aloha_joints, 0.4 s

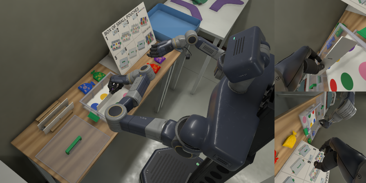R joints 87 60 -77 114 87 -52 -88, 500 -260 193, 81 -7 -58, 8 100 0, 25, tips 15 19 124, 15 74 125, 6 44 74, -10 40 66, -22 39 60. L joints 4 74 -92 82 21 -105 70, 552 49 100, 15 51 -85, -98 -7 -21, 0, tips 16 -40 124, 17 -53 125, 6 -45 63, -10 -43 55, -22 -41 51. Torso joints 536. Base. Camera 97 636 1086, 28 -54 -79, -83 -55 9
[0.066, 1.298, -1.601, 1.431, 0.368, -1.837, 1.220, 0.00, 0.016, -0.040, 0.124, 0.017, -0.053, 0.125, 0.006, -0.045, 0.063, -0.010, -0.043, 0.055, -0.022, -0.041, 0.051, 1.511, 1.055, -1.349, 1.998, 1.516, -0.914, -1.540, 0.26, 0.015, 0.019, 0.124, 0.015, 0.074, 0.125, 0.006, 0.044, 0.074, -0.010, 0.040, 0.066, -0.022, 0.039, 0.060, 0.536, 0.000, 0.000, 0.000]

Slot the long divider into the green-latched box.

[0.062, 1.245, -1.631, 1.397, 0.328, -1.798, 1.249, 0.00, 0.017, -0.050, 0.121, 0.018, -0.044, 0.122, 0.006, -0.045, 0.063, -0.010, -0.044, 0.055, -0.022, -0.041, 0.051, 1.511, 1.055, -1.349, 1.998, 1.517, -0.914, -1.540, 0.25, 0.015, 0.019, 0.124, 0.015, 0.074, 0.125, 0.006, 0.043, 0.075, -0.010, 0.040, 0.066, -0.021, 0.039, 0.060, 0.536, 0.000, 0.000, 0.000]
